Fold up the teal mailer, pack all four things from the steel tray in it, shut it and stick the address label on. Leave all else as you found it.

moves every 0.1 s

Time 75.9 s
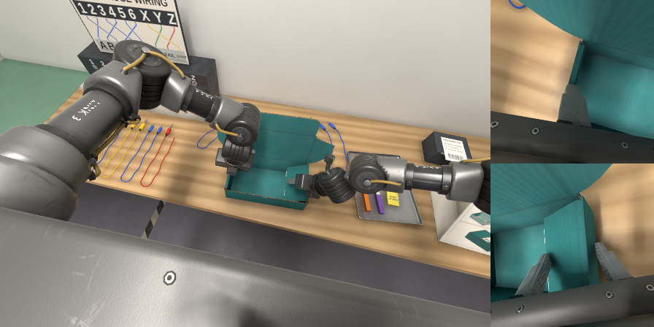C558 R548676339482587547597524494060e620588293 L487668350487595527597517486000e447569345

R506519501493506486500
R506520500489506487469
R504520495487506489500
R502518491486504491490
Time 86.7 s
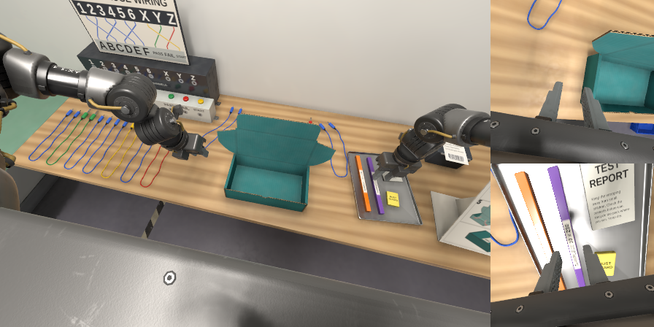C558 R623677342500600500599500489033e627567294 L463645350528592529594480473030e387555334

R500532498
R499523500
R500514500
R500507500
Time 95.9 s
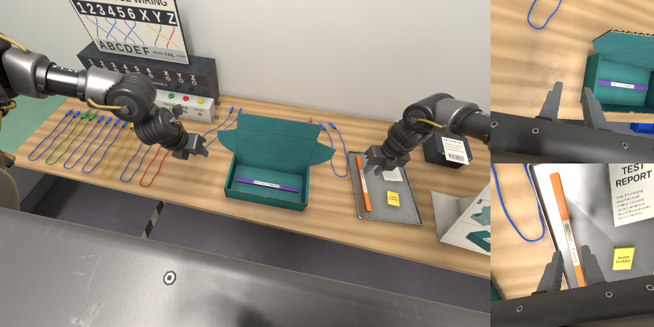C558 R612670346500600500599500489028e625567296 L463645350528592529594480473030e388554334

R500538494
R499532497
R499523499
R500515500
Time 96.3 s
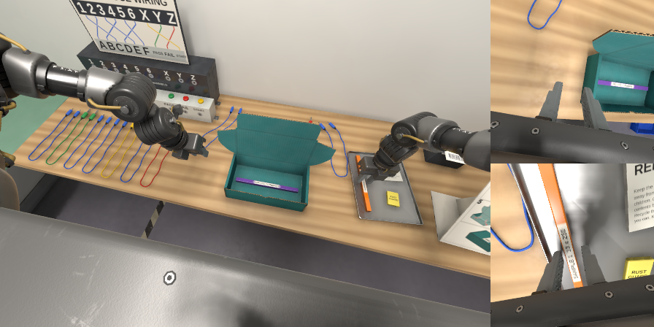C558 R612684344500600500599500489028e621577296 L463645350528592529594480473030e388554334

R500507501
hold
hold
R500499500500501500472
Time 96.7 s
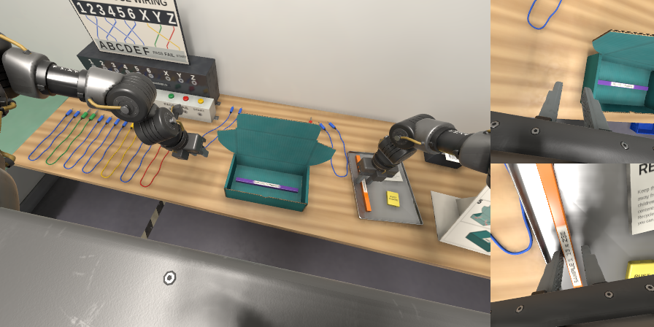C558 R612686344500600500599500489028e620578297 L463645350528592529594480473030e388554334

Re499496501
R500500500500500500500
hold
R500499499
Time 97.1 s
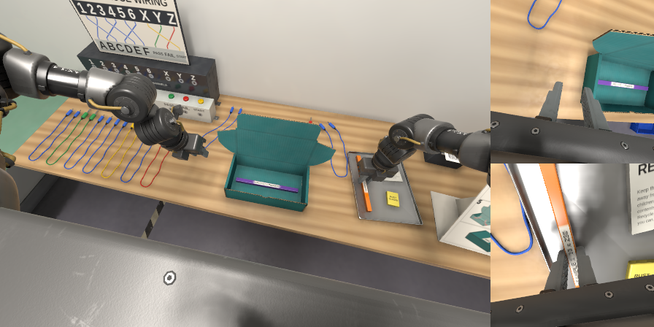C558 R612686344500600500599500488015e620577297 L463645350528592529594480473030e388555334

R500491499
R500481500
R500468501
R500463500
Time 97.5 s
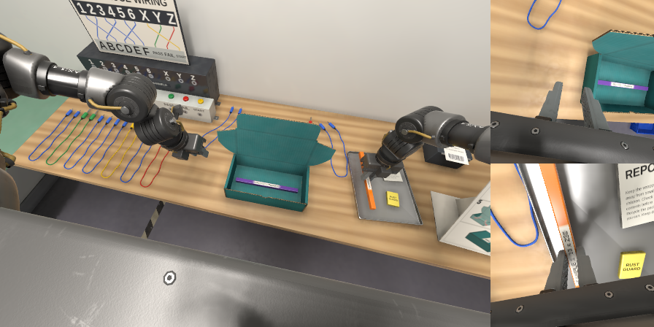C558 R612677344500600500599500488014e623572296 L463645350528592528594480473030e388555334

R500473500
hold
R500499499
hold
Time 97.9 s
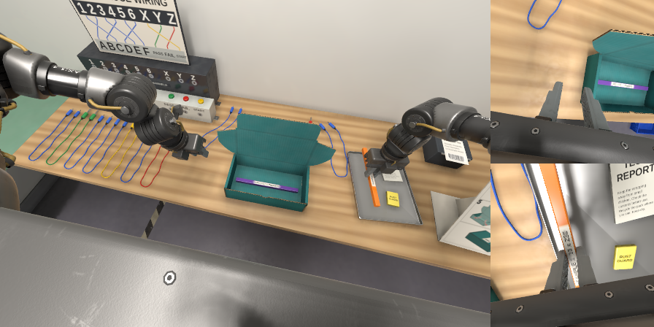C558 R612672344500600500599500488014e625568295 L463645350528592528594480473030e388555334

R497498497500498500500
R482491480500491500500
R465484461501483500500
R456480451501478500500
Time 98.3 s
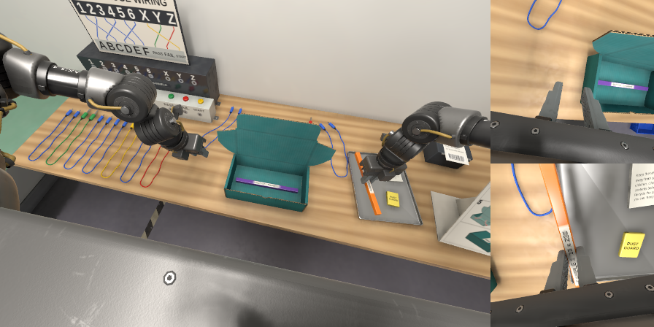C558 R603668334501600501600499505014e629565292 L463646350528592528594480473030e388555334

R455480449499477501500
R455480450499478501500e503487499
R453481450499477500500
R451481452499476500500
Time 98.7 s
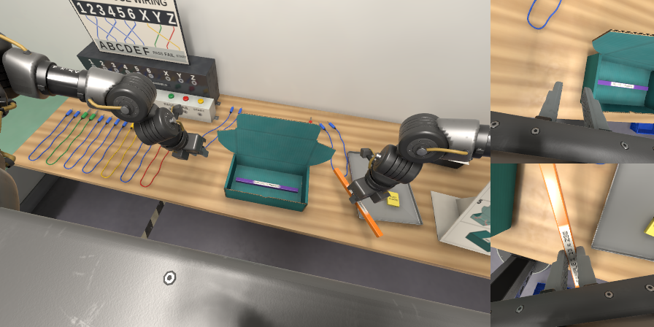C558 R584660313500600501593499537014e632560290 L463645350528592528594480473030e388554334

R449483459499475500500
R443487481499474500500
R438492505499473500500
R436497523499473500500e438499541
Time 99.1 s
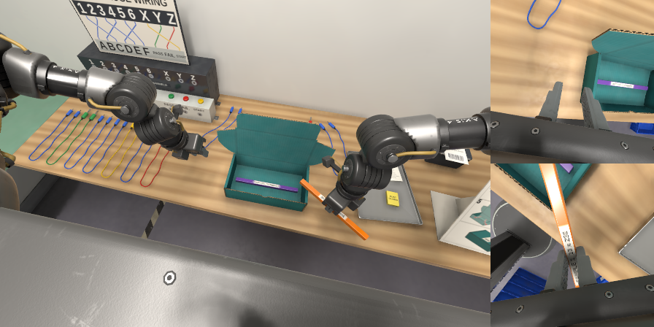C558 R560655309500600500573500569014e617559304 L463645351528592529594480473030e388554334

R438500532500475500500e440498534
R439500535500475500500e437498529
R440500534500476500500e439498523
R441499534501476501500e438498518
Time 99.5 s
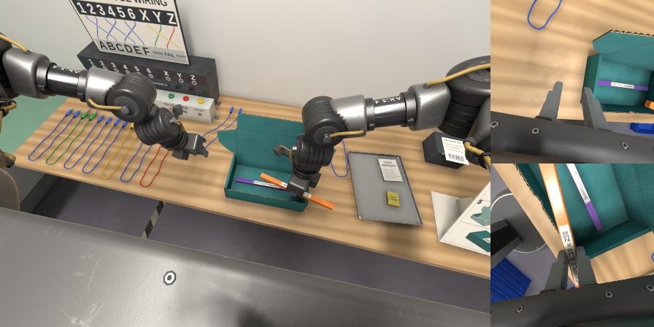C558 R538655321501600499547500588014e591559316 L463645350528592528594480473030e388554334

R443502533501477501500
R455516527501482501500
R471531517500488500500
R487542508
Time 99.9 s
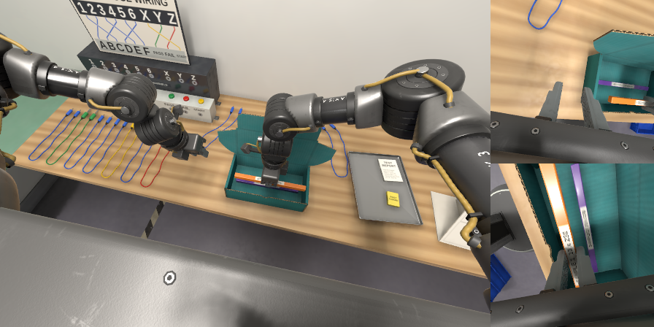C558 R518664333501600499521501598014e570563319 L464646350528592529594480473030e388555334

R498544502
R503546499501500501500
R502544499
R501534499
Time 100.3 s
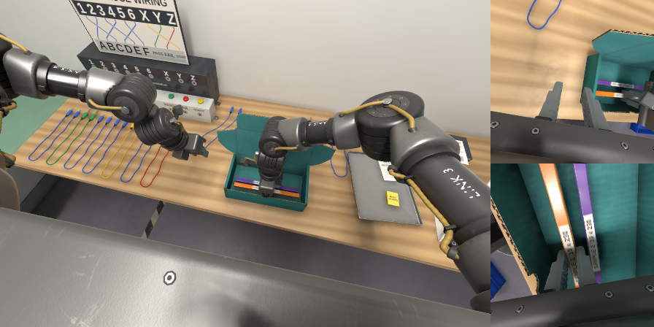C558 R518682333500600499520501598014e565576317 L463645350528592529594480473030e388555334

R501521500501501500510
R501509500
hold
hold
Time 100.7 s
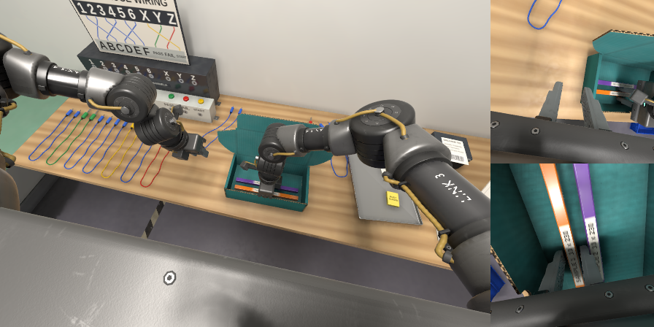C558 R518686333500600500521500598024e564580316 L463645350528592529594480473030e388555334

hold
hold
R500474500
R501448500
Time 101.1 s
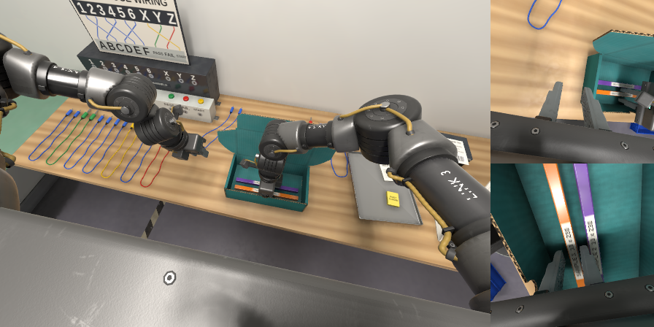C558 R518683333500600500521500598024e565578316 L463646350528592528594480473030e388555334

R505436500500501500500
R512442497500503500521
R534460497502510501500
R555482495504517503539
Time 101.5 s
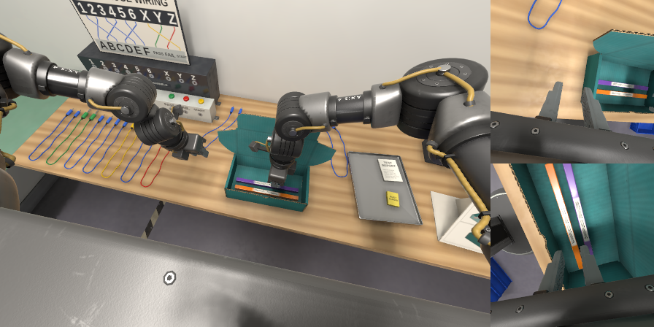C558 R528659332499600503530497595033e577562319 L464646350528592529594480473030e389555334

R568496494504521504500e573495483
R569499493504521504540
R569499494504521504500
R567499497505521504517
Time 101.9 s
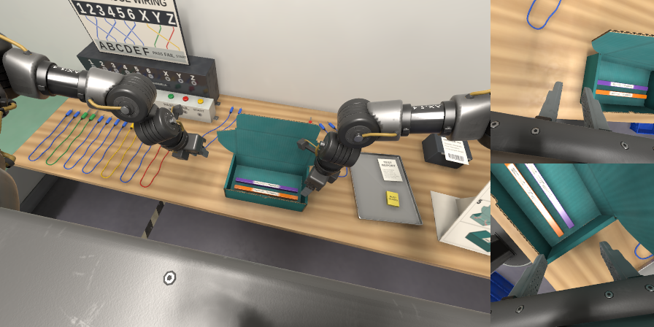C558 R555659330494599511558494581086e607561309 L463645350528592529594480473030e387555334

R566500505505521503500
R566500513505521503500
R565500520505521504500
R565500525505522504500e535496467
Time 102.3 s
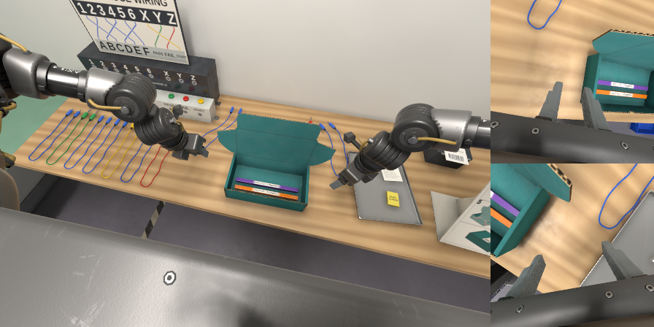C558 R583659336494598520580493559086e629561293 L463645350528592529594480473030e388555334

R564500527505522504500
R563499527505521503500
R565499527505522503500
R564499526506521504500
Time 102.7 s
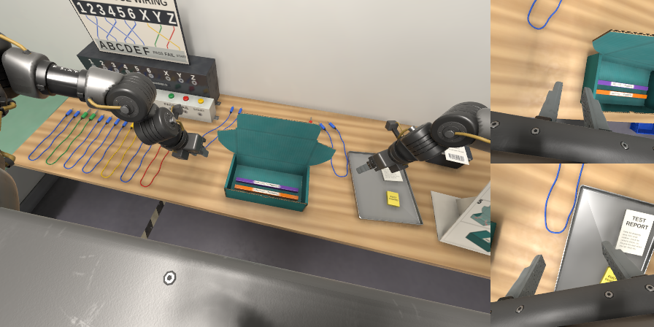C558 R610658347496596528595495531086e639560282 L463645350528592529594480473030e388554334

R564499526506521504500
R565499526506522503500
R565499527505522503500
R559499524505520503500
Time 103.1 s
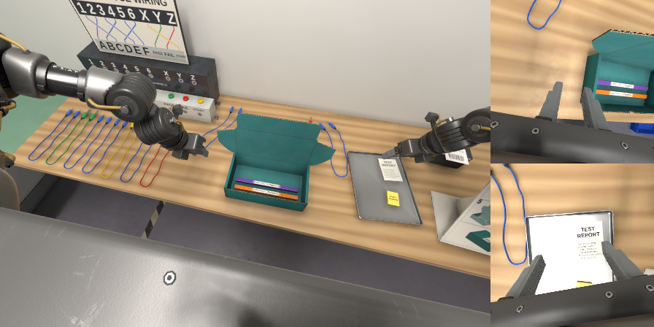C558 R637658357501594535600499500086e641563278 L463645350528592529594480473030e388554334

R538499517504513502500
hold
hold
hold
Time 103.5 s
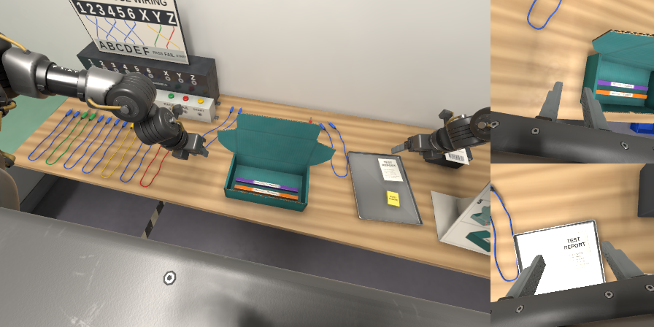C558 R643658360503593538600500492086e640564279 L463645350528592529594480473030e388554334

hold
R500500500
R500510499
R499527496
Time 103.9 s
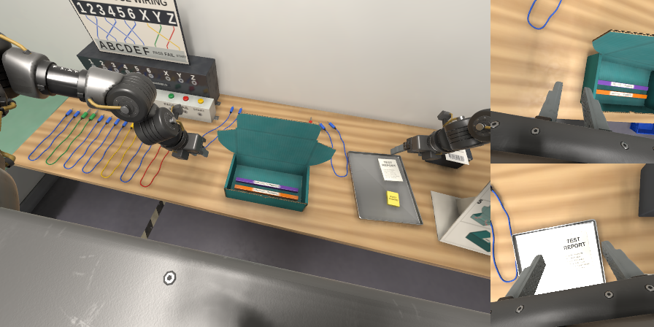C558 R643659360503593538600500492086e640565279 L463645350528592529594480473030e388554334

R498541493
R498544493500501500500e490524505
R499539496
R499534498
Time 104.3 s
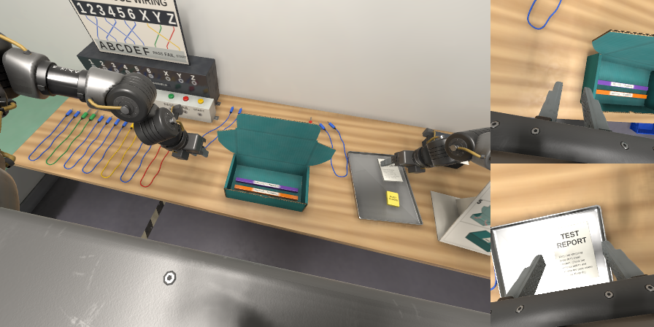C558 R643676358503593537600500492086e636575281 L463645350528592529594480473030e388554334

R499527499
R500518500
R501511499
hold
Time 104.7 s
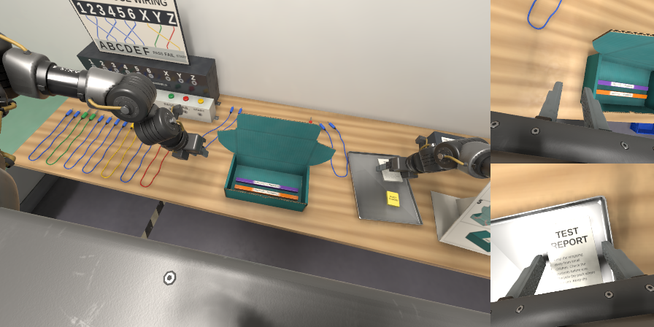C558 R643685357503593537600500492086e632582283 L463645350528592529594480473030e388554334

hold
hold
R500500500500500500460
R499500500500500500460
R499500500500500500460
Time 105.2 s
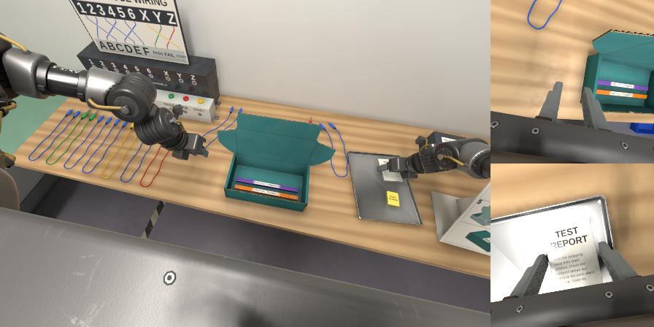C558 R643685357503593537600500492070e632582283 L463645350528592529594480473030e388554334

R500499500500500500460
R501500500500500500490
R500500500500500500490
R500495500500500500490
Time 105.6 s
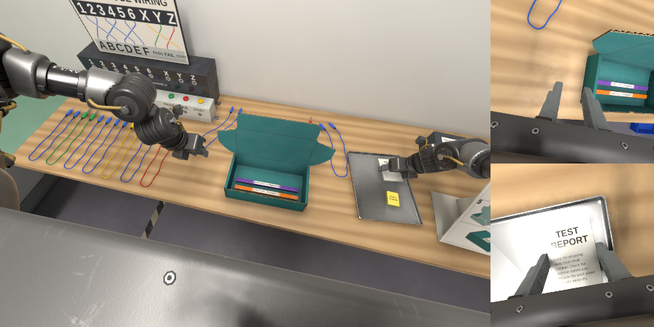C558 R643685357503593538600500492069e632582283 L463645350528592529594480473030e388554334

R500487500
R500475500
R499464500
R500466500
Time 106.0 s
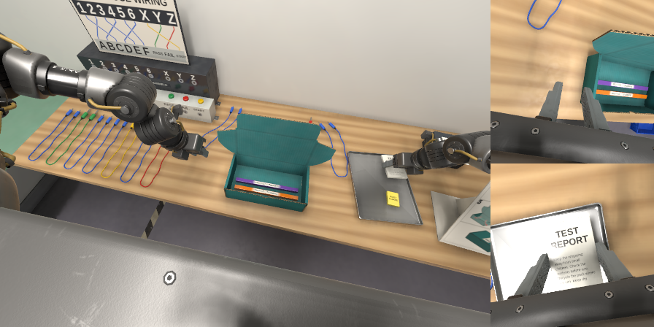C558 R643678357504593538600500491069e637575280 L463645350528592528594480473030e388554334

R500481500
hold
hold
hold
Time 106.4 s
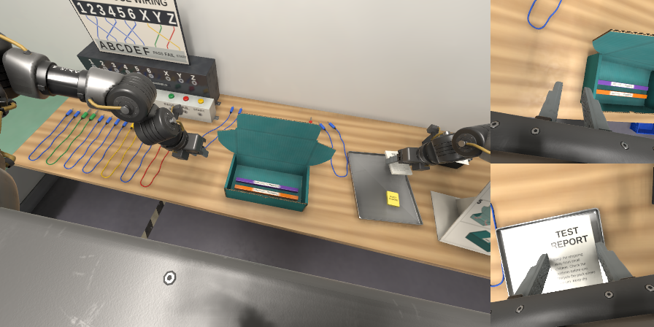C558 R643671357503593537600500492069e638572280 L463645350528592529594480473030e388554334

hold
R474494488500495500500
R449489476500491500500
R437486471500489500500
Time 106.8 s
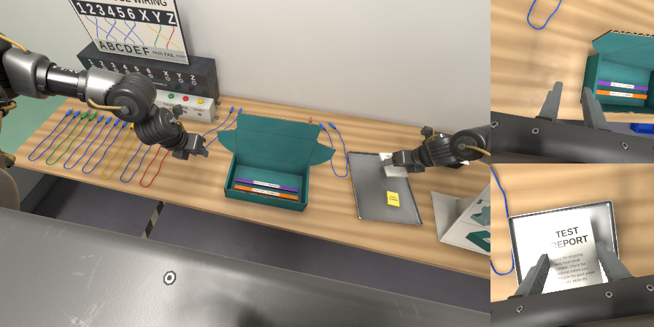C558 R633669353501593538600500498069e641570276 L463645350528592528594480473030e387554334

R435486470500488501500
R436487471500488501500e503491498
R435487471499488500500e500492503
R436487471499489500500e496496508
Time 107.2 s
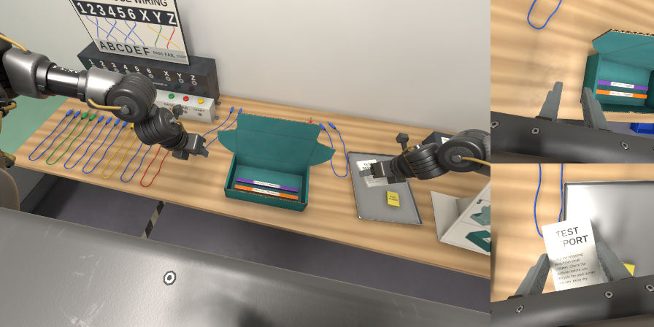C558 R606664341495593537599500514069e643567274 L463645350528592529594480473030e388554334

R435487471500488500500e492500512
R435487471500488501500e487500518
R434487472500488501500
R433489479499484500500
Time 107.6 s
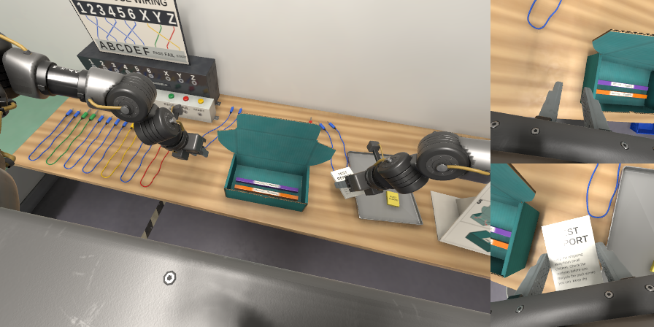C558 R580658330489592536595500530069e639566281 L463645350528592529594480473030e388554334

R430491488499479500500
R430495501499475500500
R431498511500471500500e456501540
R431498516500469500500e452498539
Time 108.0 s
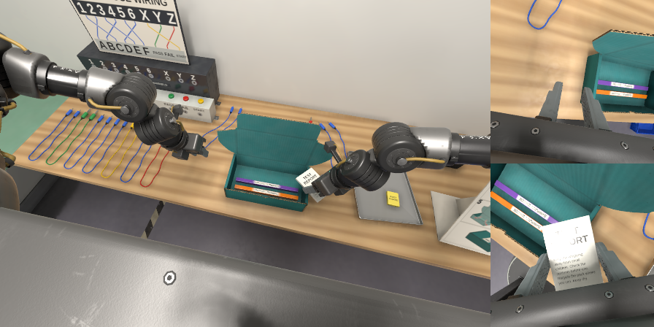C558 R551656329478593530579500561069e623568297 L463645350528592529594480473030e388554334

R430498517500468501500e449498536
R432498517500468501500
R433500517500469500500
R438506516500471500500
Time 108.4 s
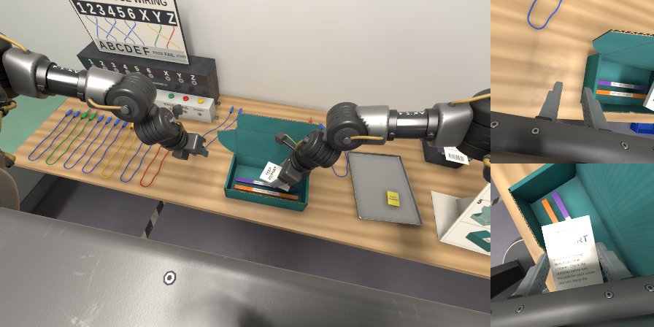C558 R526656335467593518548500588069e600567311 L463645350528592529594480473030e388554334

R449516513500476500500
R470529509501486501500
R489540505501494501500
R501545503
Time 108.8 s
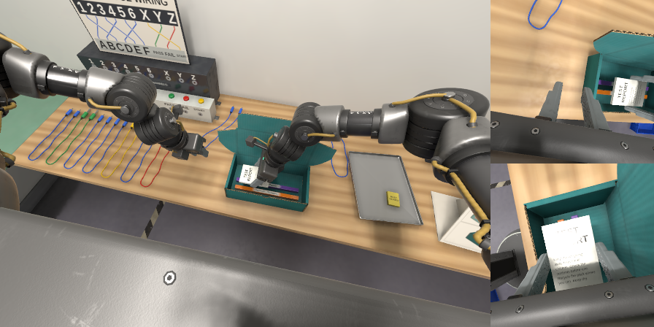C558 R508667340463593507520500598069e585574315 L464645350528592529594480473030e388554334

R503544502
R502534501
R501521500500501499510
R501509500
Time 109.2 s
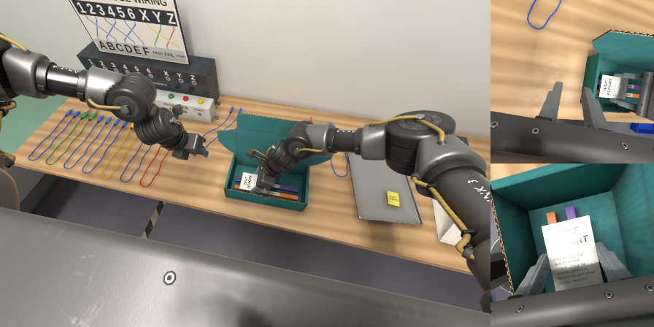C558 R508681341463593507520500598069e581584313 L463645350528592529594480473030e388554334

hold
hold
hold
R501500500
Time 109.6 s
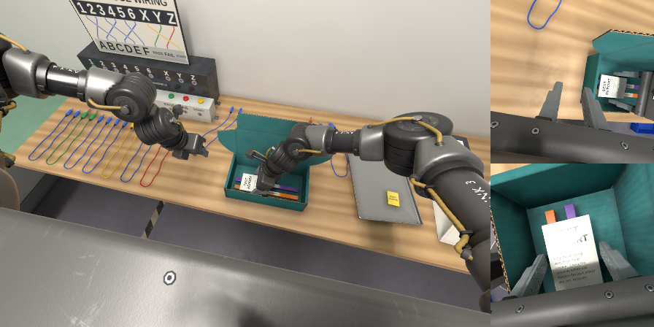C558 R508681341464593507521500598079e580584313 L463645350528592529594480473030e388554334

hold
hold
hold
hold
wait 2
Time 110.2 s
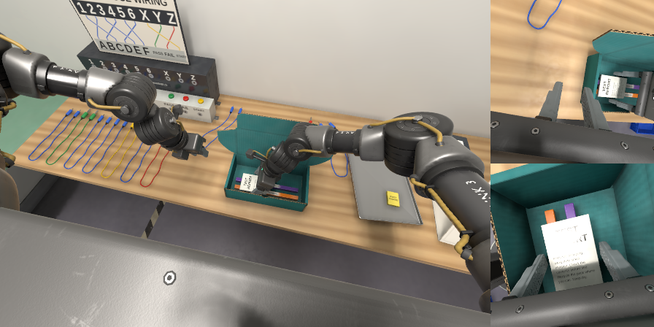C558 R508681341464593507521500598079e581584313 L463645350528592529594480473030e388554334

hold
hold
R500475500
R502451499500501500500
R510443497500503500500
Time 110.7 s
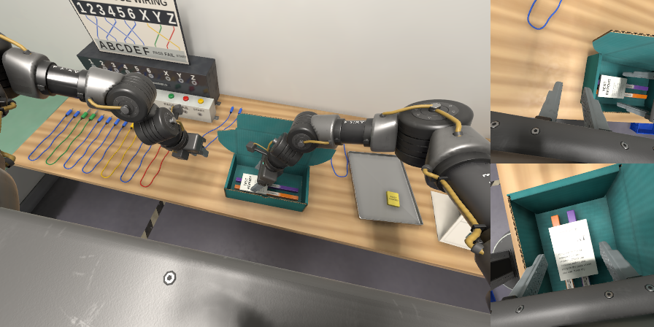C558 R509669341464593508522500598079e584578314 L463645350528592528594480473030e388554334

R520450492498507499489
R538469486497514498500e538475494
R554488481495520498479
R562499478494522497500
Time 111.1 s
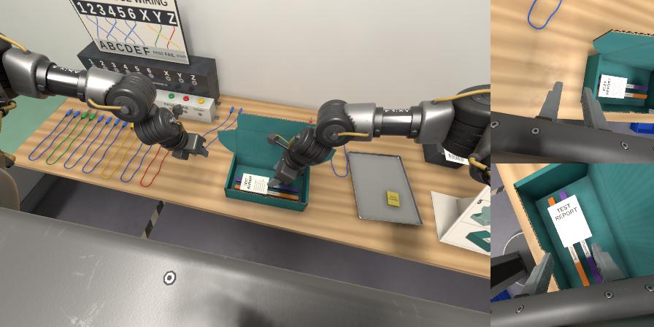C558 R522658336467594511539503592058e599568312 L464645350528592528594480473030e388554334

R566500479494523497500
R564500485494523497500
R565501490494524496500
R566500497494524496500e538490474
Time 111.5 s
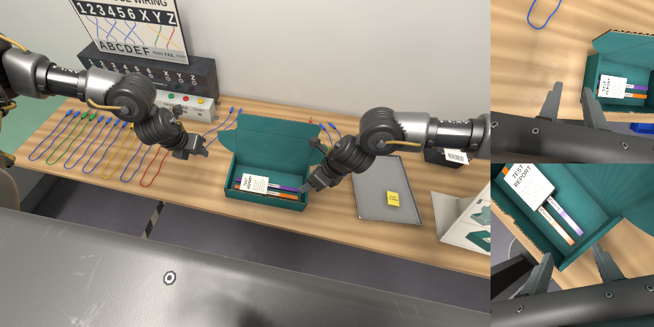C558 R553658329477597513571507570058e619566301 L463645350528592529594480473030e388554334

R567500500494524496500e534490474
R566500502495524497500e530491474
R567500502495524496500e528491474
R568500502494524496500e524491476
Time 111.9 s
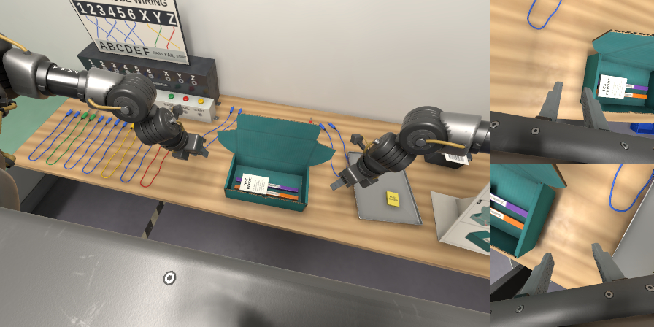C558 R580659329486598512591508541058e632563290 L463645350528592529594480473030e388555334

R567500502494524496500e521493477
R566500502495523497500e518494479
R566499502495523496500
R566500501494524496500
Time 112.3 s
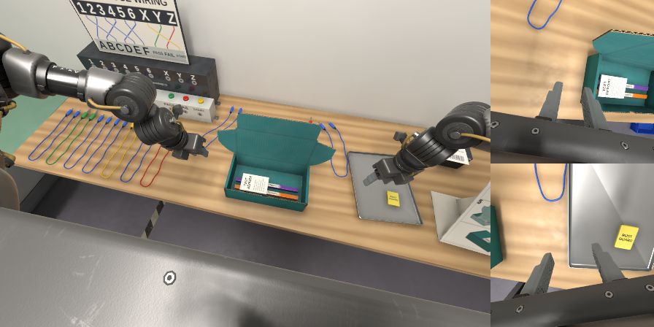C558 R608658330494600507600506508058e640559280 L463645350528592529594480473030e388554334

R565500501494524496500
R566500501495523496500
R561499501495521497500
R540499500497514498500
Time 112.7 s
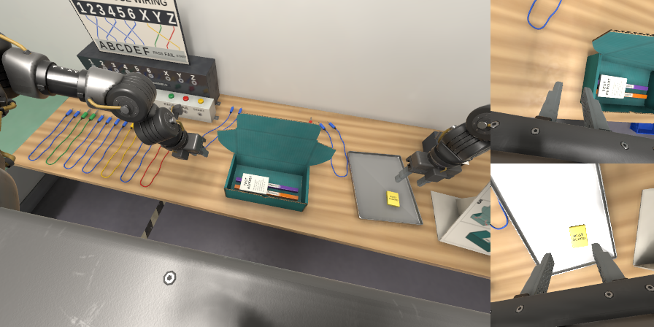C558 R634658330499600500597501476058e642559277 L463645350528592529594480473030e388554334

hold
R500500500500501499500
R499500500500500499500
R499503500
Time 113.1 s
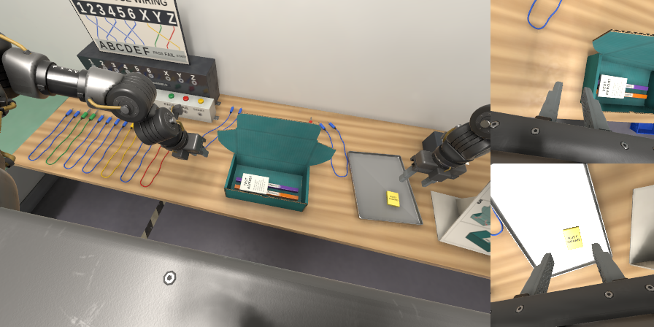C558 R636658330500600500596500474058e643559277 L463645350528592529594480473030e388554334

R498519497
R497536493
R497545491e494523503
R497542492
